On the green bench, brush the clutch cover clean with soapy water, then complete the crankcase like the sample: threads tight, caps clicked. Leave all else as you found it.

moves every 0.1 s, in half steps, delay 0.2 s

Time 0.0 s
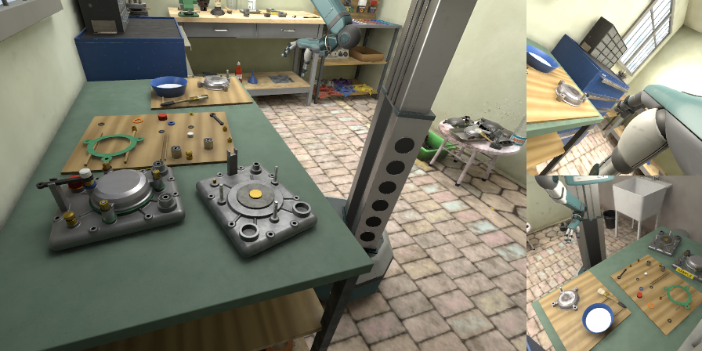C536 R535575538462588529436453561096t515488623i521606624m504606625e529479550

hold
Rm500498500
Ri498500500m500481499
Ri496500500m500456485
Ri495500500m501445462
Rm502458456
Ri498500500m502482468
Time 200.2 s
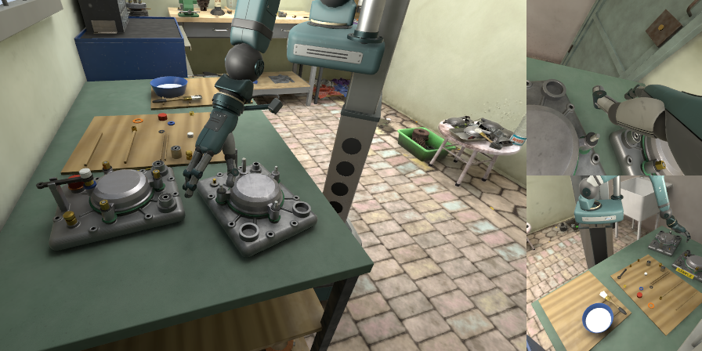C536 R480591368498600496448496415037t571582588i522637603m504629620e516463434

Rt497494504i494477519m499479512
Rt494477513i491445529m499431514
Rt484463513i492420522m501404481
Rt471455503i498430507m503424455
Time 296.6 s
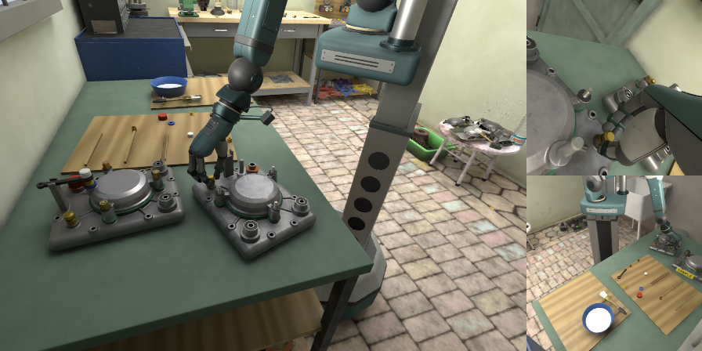C536 R475600380500600500426500433012t515531624i524559626m507559625e522468428

R500494500
hold
hold
hold
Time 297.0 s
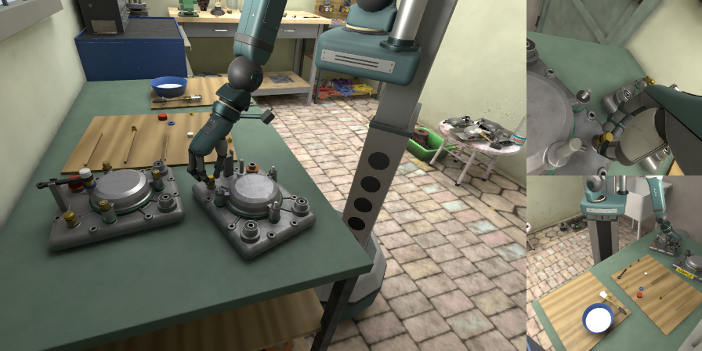C536 R475599380500600500426500433013t515531625i524559626m507559625e522467429

Rt500501500i500499500
Rt500501500i500501500m500501500
Rt500498500i500502500m500502500
Rt500496500i500504500m500505500
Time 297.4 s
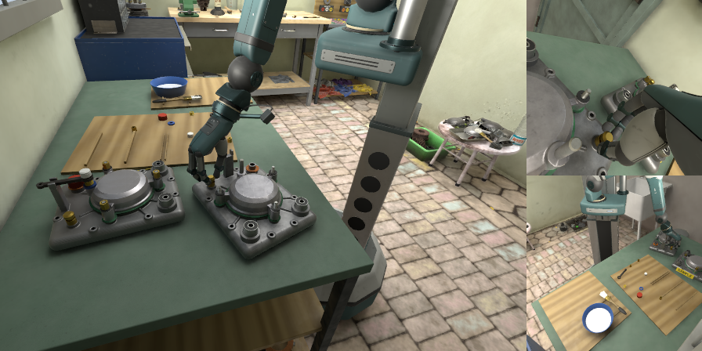C536 R475599380500600500426500433013t515531625i524559626m507559625e522467429

Rt500495500i500505500m500505500
Rt500497500i500505500m500505500
Rt500499500
Rt500501500
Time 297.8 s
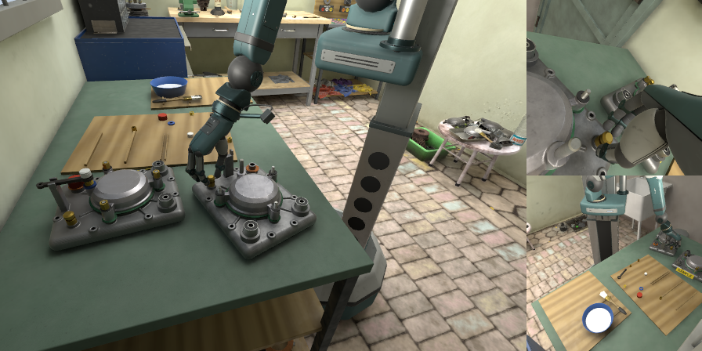C536 R475599380500600500426500433022t515527625i524564626m507563625e522467429

R502494501
R502486501
R499476502
R494466506
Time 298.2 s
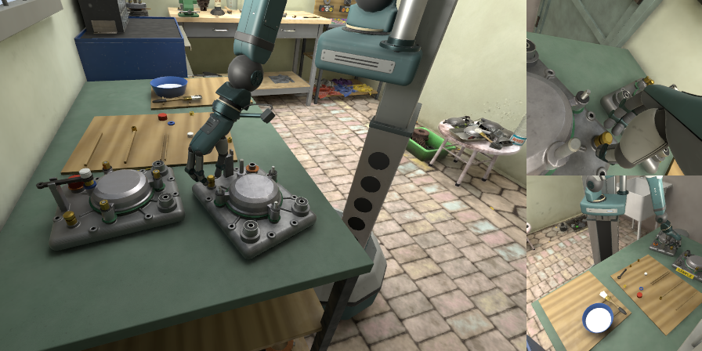C536 R475598381500600500426500433024t515527625i524566626m507566625e522467429

R490462509500502500500
R492470510
R495482507500502500500
hold
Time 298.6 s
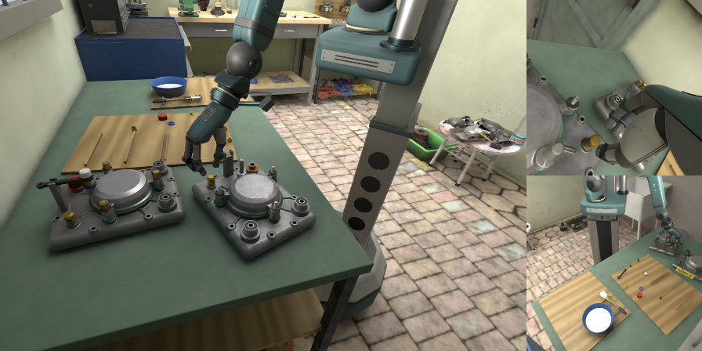C536 R474592382500600500425500434023t515527625i524566626m507566625e524462431

R497498501
hold
hold
R500488500
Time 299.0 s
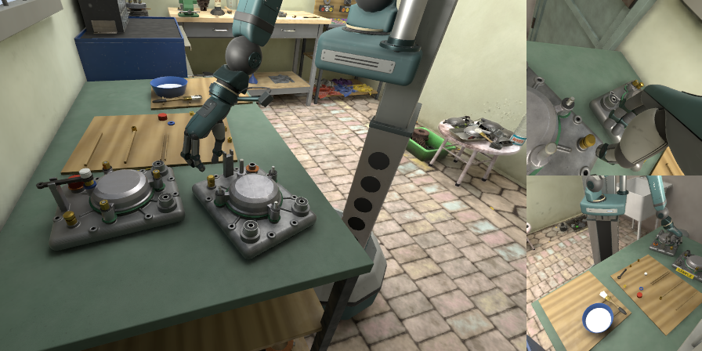C536 R474590382500600500425500434023t515527625i524566626m507566625e524460432

R502476501
R502470501
R502472501
R500482500
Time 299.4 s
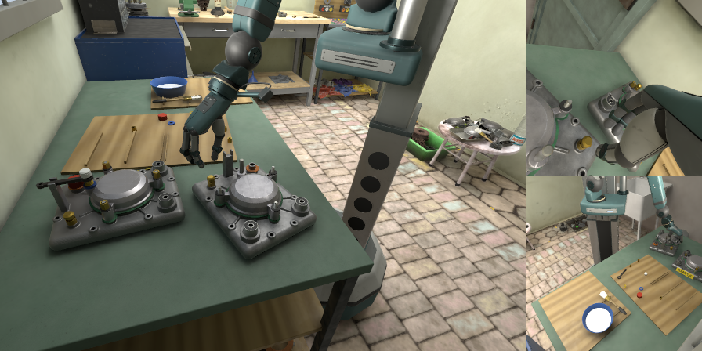C536 R474587382500600500425500434023t515527625i524566626m507566625e525459433

hold
hold
hold
Rt500499500i500502500
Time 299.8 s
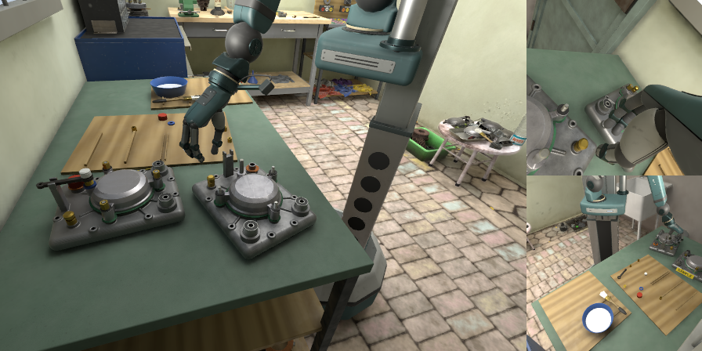C536 R474584382500600500425500434023t515527625i524566626m507566625e527456434

Rt500491501i499512502m499493496
Rt499477502i497526502m498479476
Rt500467499i494531499m499478460
Rt500469497i495527496m500487459
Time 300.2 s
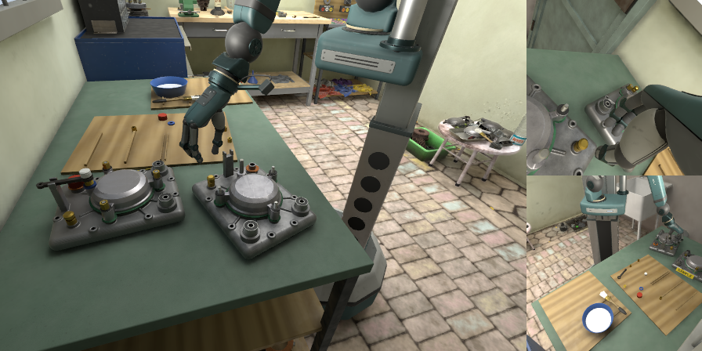C536 R474584382500600500425500434030t515523625i523573627m506561622e527456434

Ri494515496m501498474
Rm501501488
Ri498502499
hold
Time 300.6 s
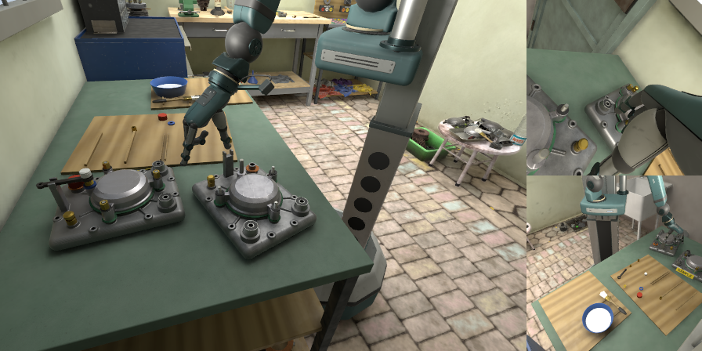C536 R474584382500600500425500434070t515489623i517604624m506543577e527456434

Rt500506501i499495501
R499488502t500517502i499482502
R499476508500502500500t500516501i500483501
R493472536500506500500t500512500i500487500
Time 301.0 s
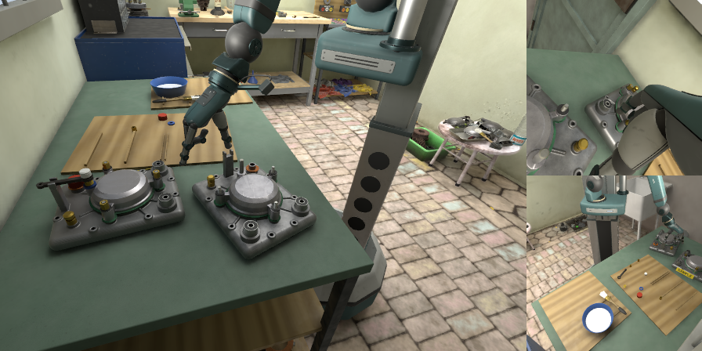C536 R474584382500600500425500434067t515491624i515602624m506544575e527456434

R488480570500512500500t500510500i500489500
R483490594500518500500t500513500i500487500
R482496604500520500500t500513500i500488500
R481498606500520500500t500510500i500488500
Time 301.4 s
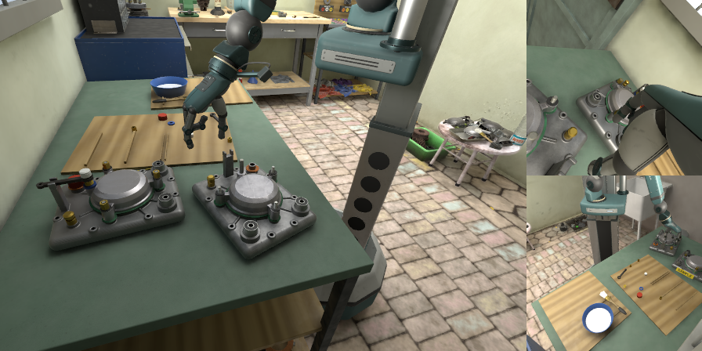C536 R472579392500600500421500439040t515508625i515583625m506543575e528451439

R480500608502522501500t500509500i500495500
R482500610501522498500t500509500i500495500
R483500611501522498500t500500499i500497500m500500499
R492500610500522500500t500499499i500495499m500500498
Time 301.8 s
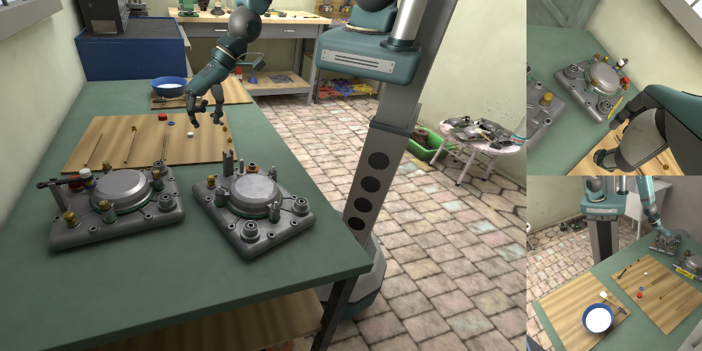C536 R469579413500600500413500451020t515522625i515571625m506543574e526448448

R501500611500522500500t500501500i500499500m500501500
R509500612500522500500t500504500i500499500m500500499
R516500610502524501500
R518500609500524500500t500502500i500499500m500500501
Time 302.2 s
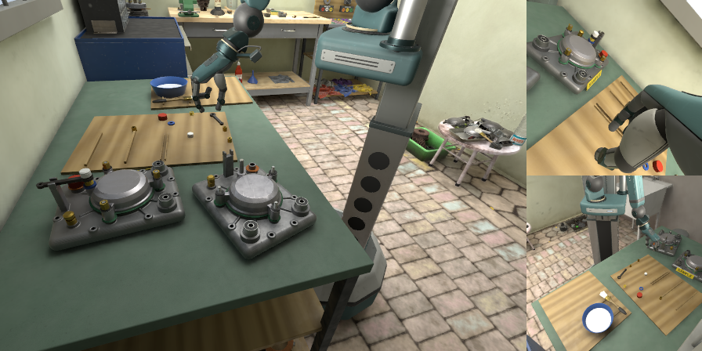C536 R468579435500600500406500466017t515524624i515567625m506544573e524445458

R518504609502524501500i500498500m500500501
R515522599502522501500t500501500i500499500
R513548583500520500500i500498500
R508572554501514498500i499500500m500500501
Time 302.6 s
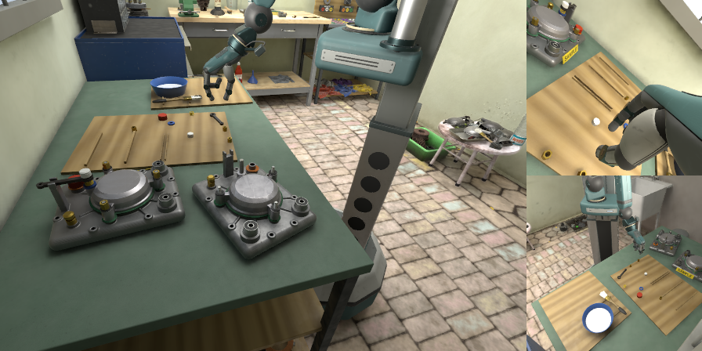C536 R472580456500600500402499482014t515526624i515567625m506543574e524442468

R505584527i499500500
R502572511i500501500
R501552504
R499528502
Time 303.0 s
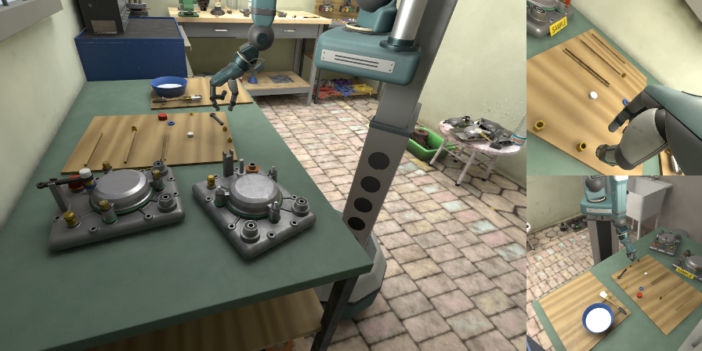C536 R474594465501600500400501490013t515527624i515566625m506543574e513452473

hold
Ri500499500
hold
hold
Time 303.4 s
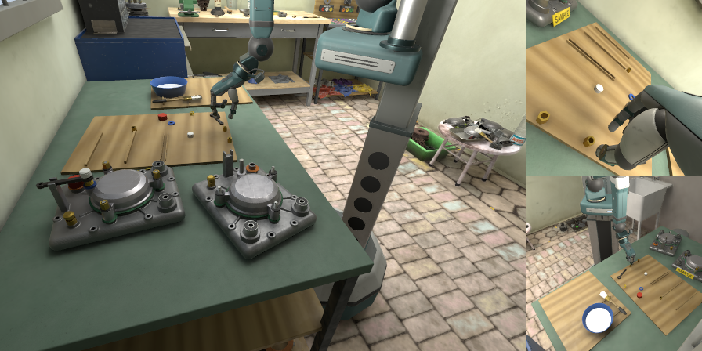C536 R474600466500600500400500490013t515527624i515567625m506543574e508459473

R501508496496506501500
R503518492489512500500
R503530491489514500500
R503534492489512500500
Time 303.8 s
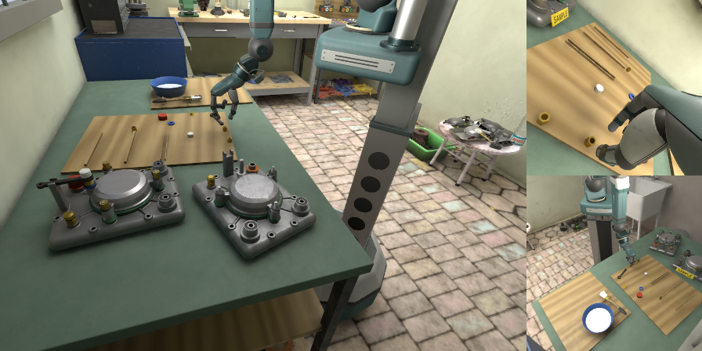C536 R474601465500600498400500493013t515527624i515566626m506543574e508459473

R503532497493508502500
R503526499496504501500
R500514500
hold
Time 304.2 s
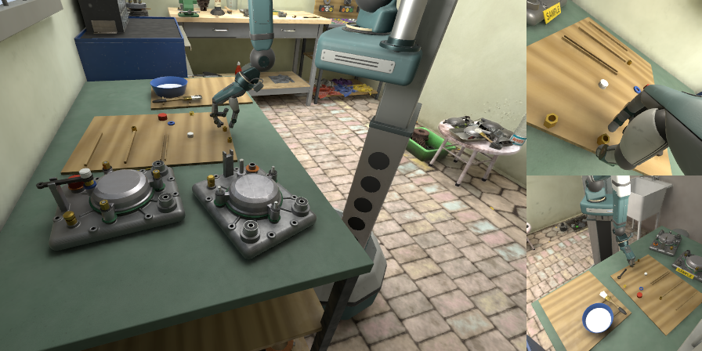C536 R474607463499600492400499500013t515527624i515566626m506543574e504466471

R500500500500500500500
hold
Rt500503500i500496500
Rt500504500i500495500
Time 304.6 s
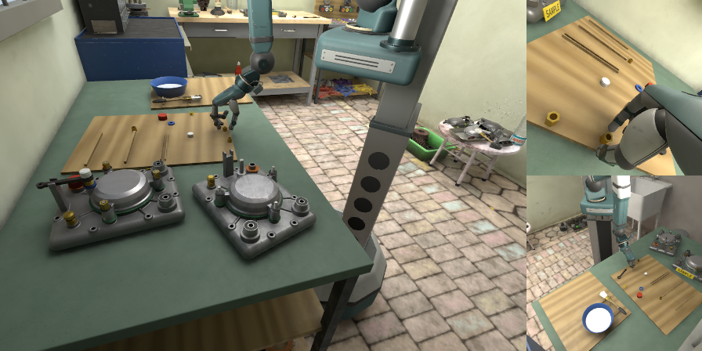C536 R474608463499600491400499501013t515527624i515566626m506543574e502468471

Rt500504500i500494500
Rt500504500i501494500
Rt500504500i501494500
Rt500504500i501494500
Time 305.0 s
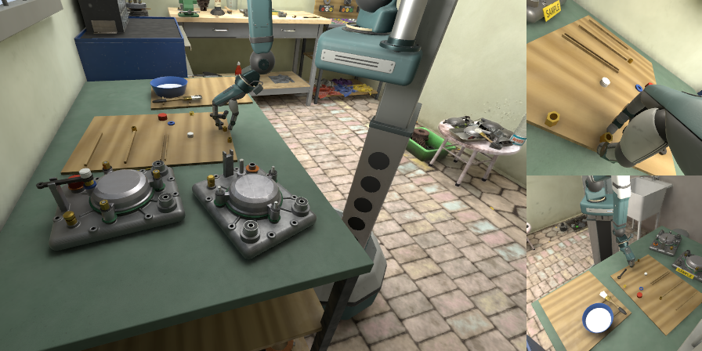C536 R474608463499600491400500501006t515531624i515561626m506543574e503468471

Rt500501500i500498499
Rt501504499i501495498m500500499
Rt501508497i501491496m500500497
Rt501510497i501490497
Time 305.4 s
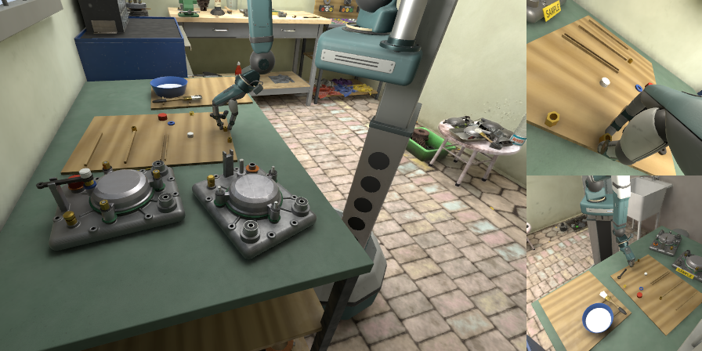C536 R474608463499600491400500501004t515532625i516557626m506543574e503468471

Rm500500497
R500490500t501510497i502490497m500500497
R500476500m500500497
R500468500m500500497
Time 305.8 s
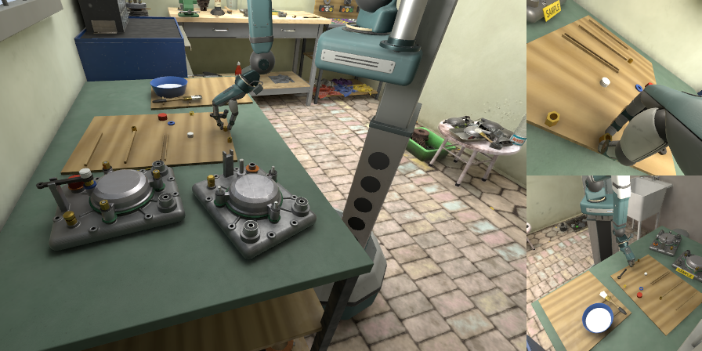C536 R474608463500600491400500501002t515533624i516556626m507544571e503468471

R502468501
R500478500m500500497
hold
R500500500m500500497
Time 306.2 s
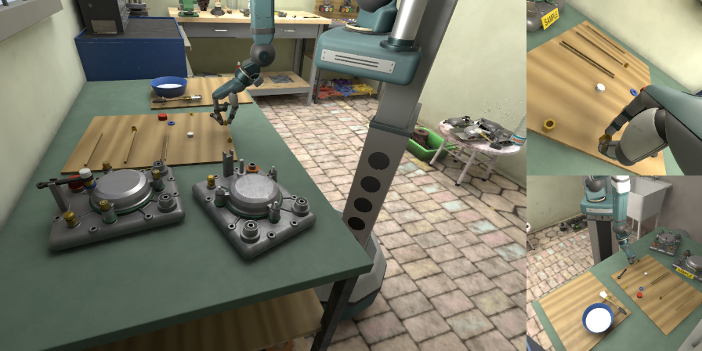C536 R474602463499600491400499501002t515533624i517556626m507544568e506463472

hold
Rt501511497i501489496m500501498
R500486500t502512496i502488495m500501498
R500468500t502513496
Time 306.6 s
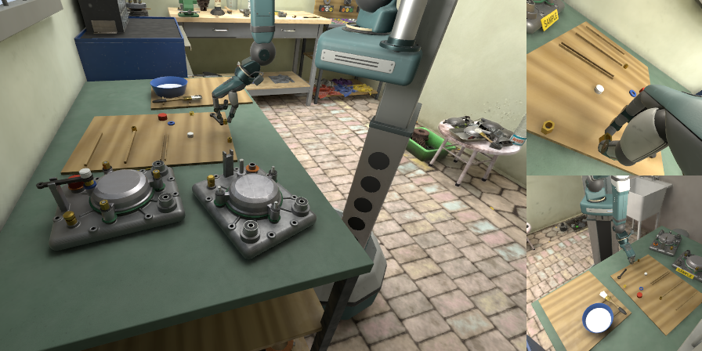C536 R474602463499600491400500501002t515533624i517556626m507544565e506462472

R502438501
R502412501
R500404483500494500500
R498414457500488500500
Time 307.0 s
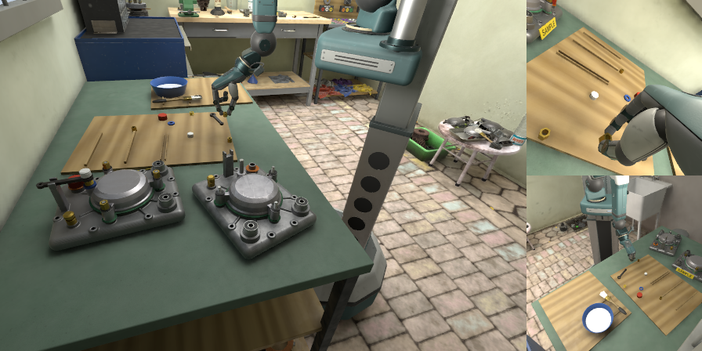C536 R474593463499600491400499501002t515533624i517556625m507545563e511455472

R497444425500480500500
R497476401500474500500
R498496389501472498500
R498500382498472499500
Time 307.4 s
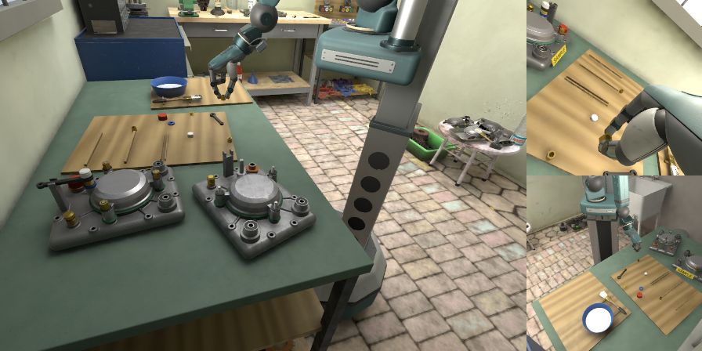C536 R474578453500600492400499491002t515533624i517556625m507545563e525441470

R504500382498472499500
R513500381500472500500
R521500382500472500500
R531502386498474499500
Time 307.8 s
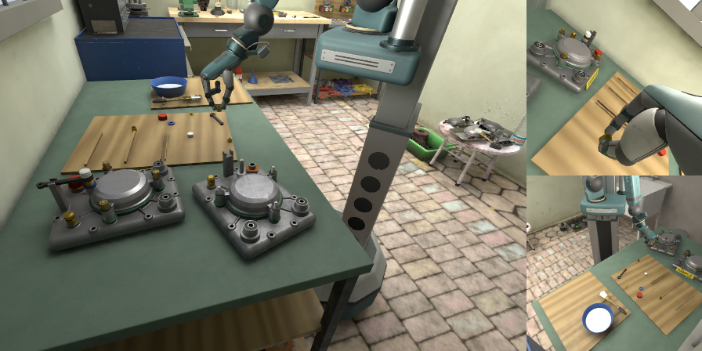C536 R474578430502600492404500471002t515533624i517556625m507545563e526442459

R534502387498474499500t503513496
R536500388498474499500
R540498389498474499500
R547500392498474499500
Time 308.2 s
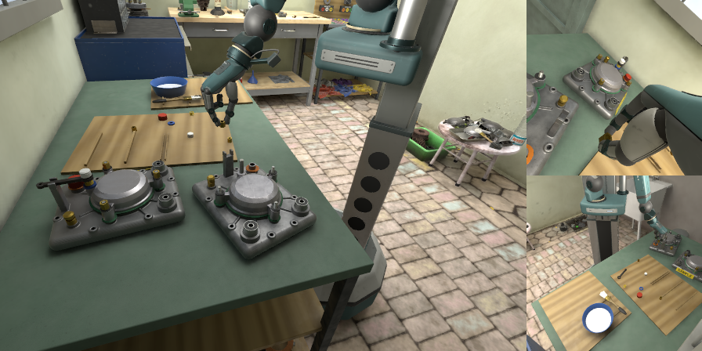C536 R479578408504600493411500454002t515533624i517556625m507545563e529444448

R554500396498476499500
R560500398498476499500
R565500402498476499500
R570500406500476500500
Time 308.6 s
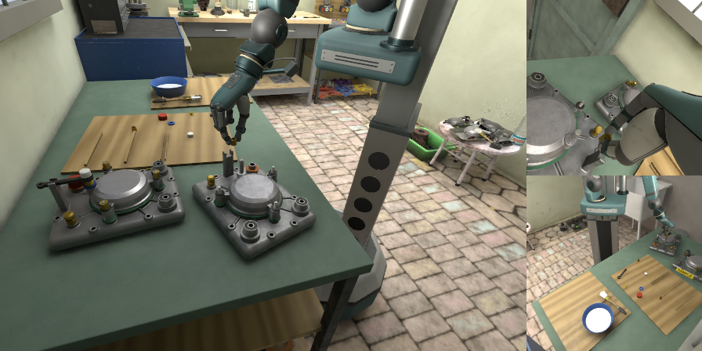C536 R489578386505600494421500439002t516533624i517556625m507545563e534447439

R572500407500476500500
R571500409498476499500
R565516419498480499500
R553534434498484499500
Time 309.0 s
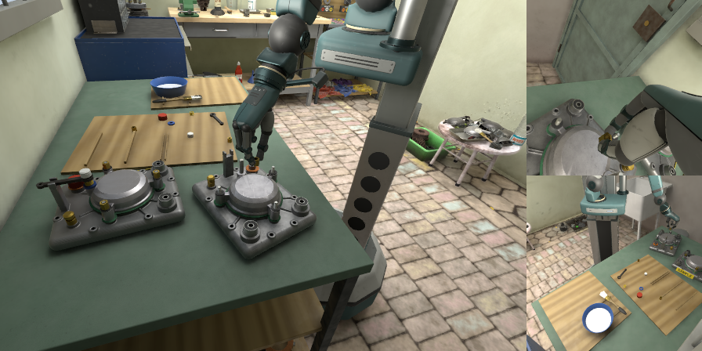C536 R502578367506600495433500426002t516533624i517556625m507545563e540449430

R534544459498490499500
R516542480
R506526496
R503510499
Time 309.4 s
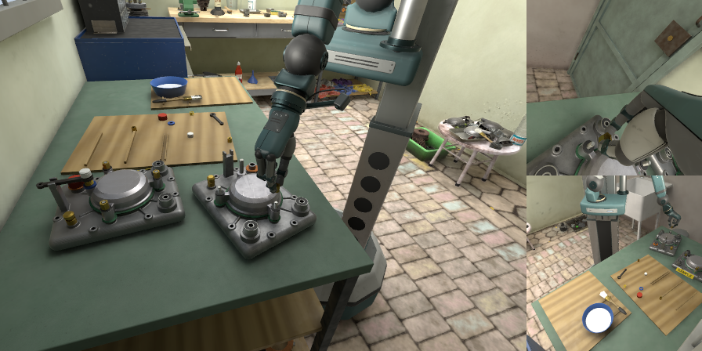C536 R511585355507600495440500420002t516533624i517556625m507545563e544455421

R502502501
hold
Rt504513496i501489496
R500504500
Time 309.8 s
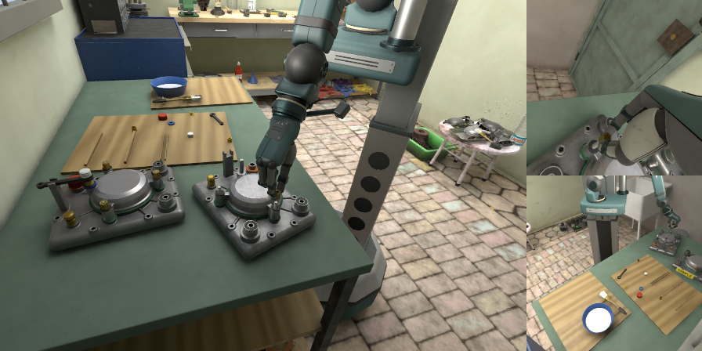C536 R511587355507600495440500420002t516533624i517556625m507545563e543458419

R500510500
R500514500
R500512500
R500510500
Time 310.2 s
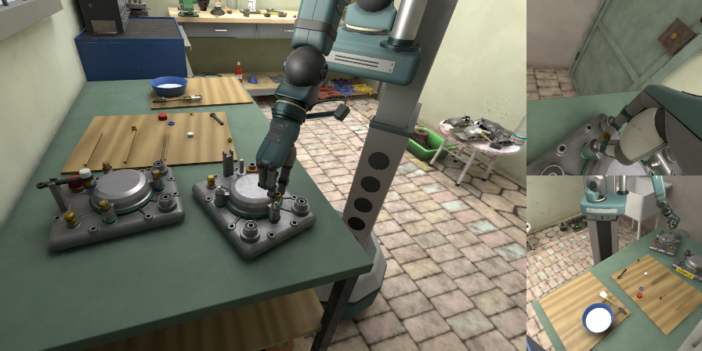C536 R511589355507600495440500420002t518534624i517556625m507545563e543458419

R500508500t501513496i501488496
R499508502
R499508502
hold
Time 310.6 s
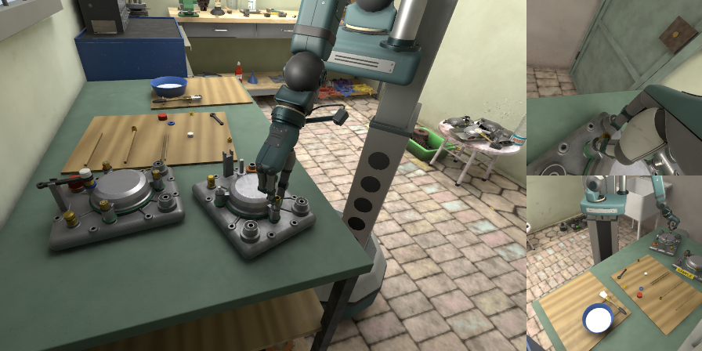C536 R511591355507600495440500420002t518534624i516557626m507545563e542460418

Rt500512496i502487495
hold
hold
R500502500
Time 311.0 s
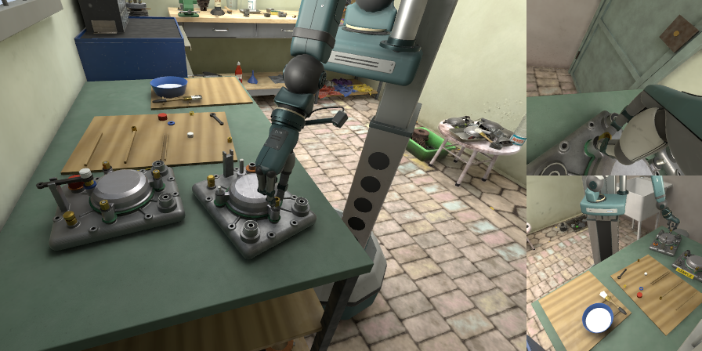C536 R511592355507600495440500420002t518534624i516557626m507545563e542461417

R500506500
R500508500
R500508500
R500506500
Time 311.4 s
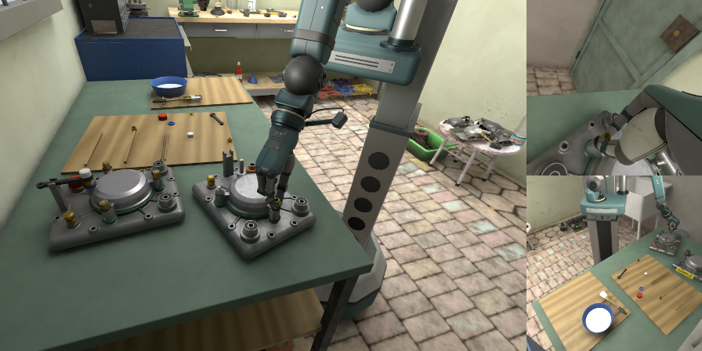C536 R511592355507600495440500420002t517534624i516557626m507545563e542461417

R500504500t499512496
hold
hold
Rt500506498i501494498
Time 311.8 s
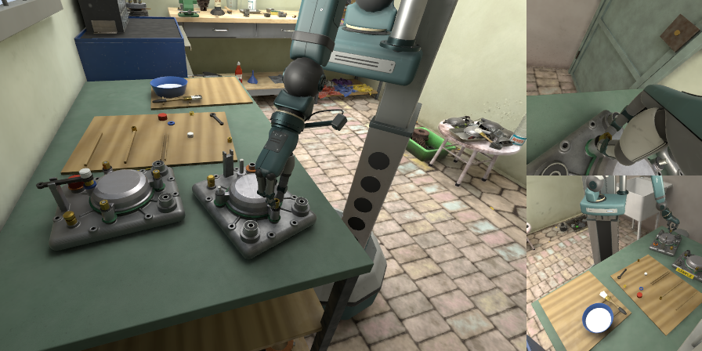C536 R511593355507600494440499420002t517533624i516556625m507545563e541462417

Rt501500500i500501500
Rt501498500i500502500
Rt500496500i499504500
Rt499494500i499509500m500500502
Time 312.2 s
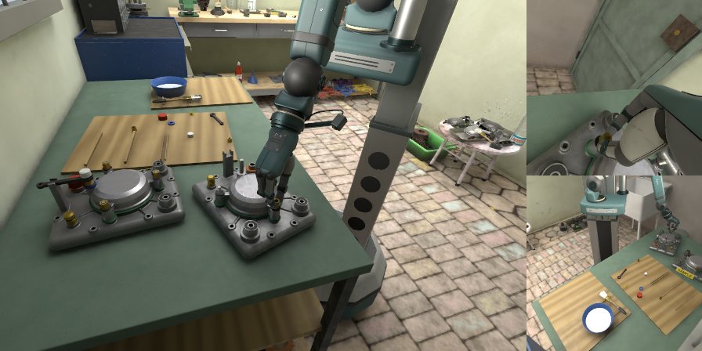C536 R511593355507600494440500420004t517532624i516557625m507545563e541462417

Ri499509500m500497504
Rt499499500i500506500m500499507
Rt499500500i500502500m500500504
R500494500t499501500m500500503
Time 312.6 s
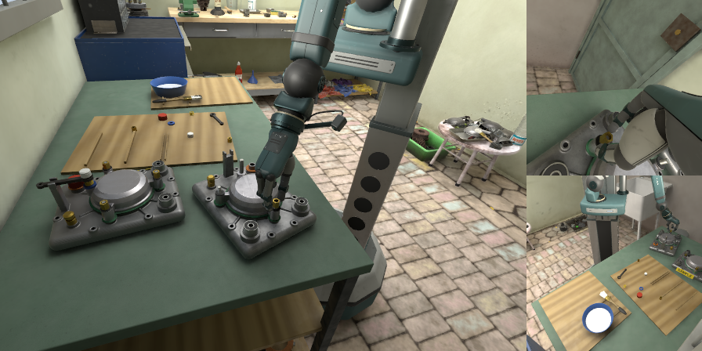C536 R511593355507600495440500420013t517526624i515566625m507543566e541462417

R500486500m500500502
R499474502
R496464505m500500502
R491464507500502500500m500500502
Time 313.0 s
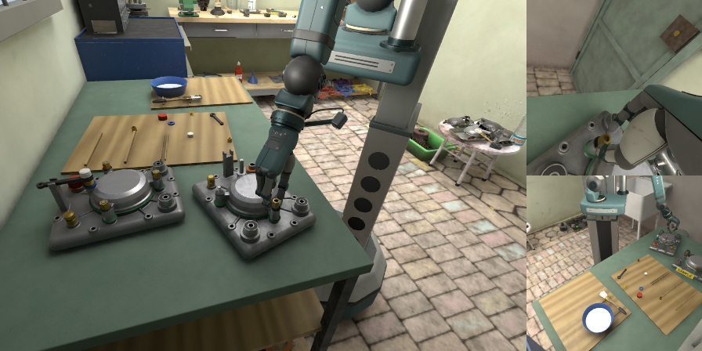C536 R511592355507600495440500420013t516527624i515567625m507543570e542461417

R488472509m499500502
R492482505m499500502
R497492503
Rm500501502
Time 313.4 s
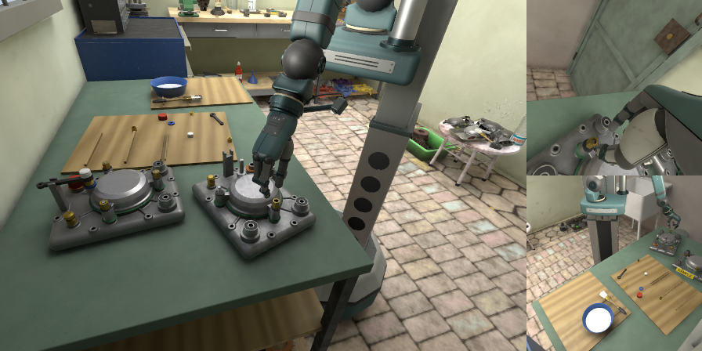C536 R509585356506600494439499420013t516527624i515567625m506543572e543457421

hold
R499500502500500500500
R499492502
R499478504500502500500
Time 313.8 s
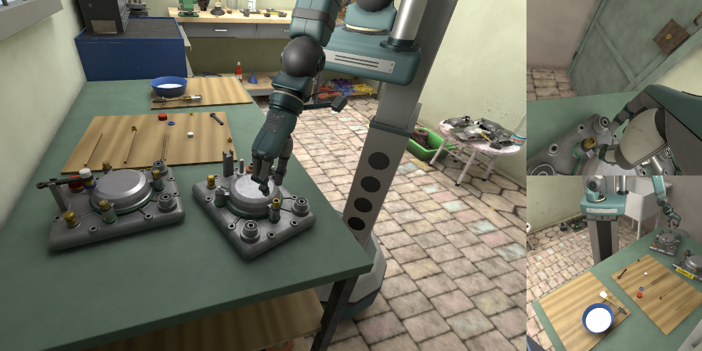C536 R509585356506600495439500420013t516527624i515567625m506543574e543456421

R487470523500506500500
R468474554500512500500
R454484579500516500500
R448494592500520500500
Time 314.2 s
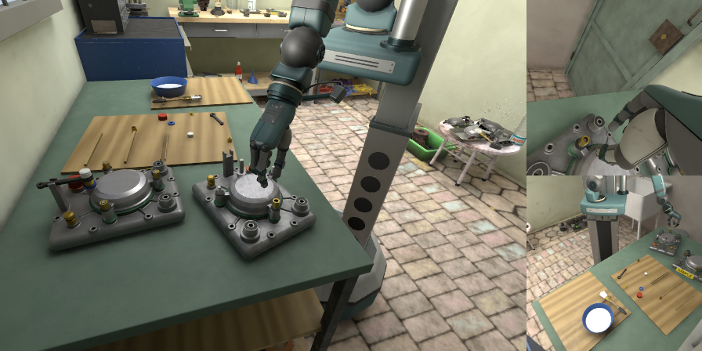C536 R507580360506600494437500422013t516527624i515567625m506544574e543453424

R446498596501522498500
R446500597503522499500
R443500599502522501500
R443500599500524500500
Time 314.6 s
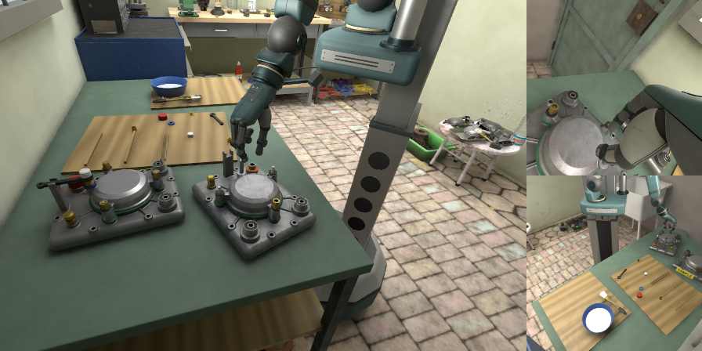C536 R497579378506600493427500432013t516527624i515567625m506544574e539448432

R449500601500524500500
R455500603500524500500
R463500608500524500500
R473500611500524500500
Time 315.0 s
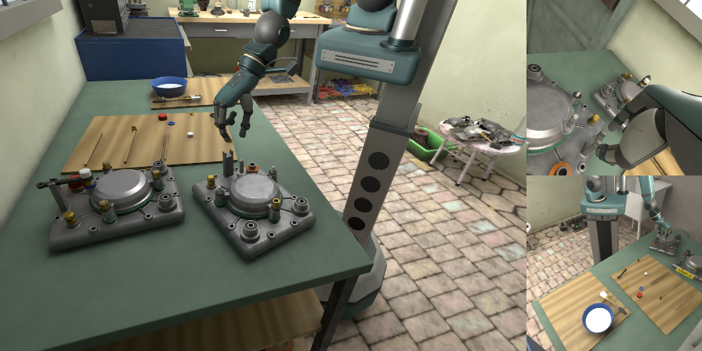C536 R487579397505600493416500445013t516527624i515567625m506544574e533446441

R483500613502524501500
R487498612502524501500
R489500613500526500500
R487500612500528500500
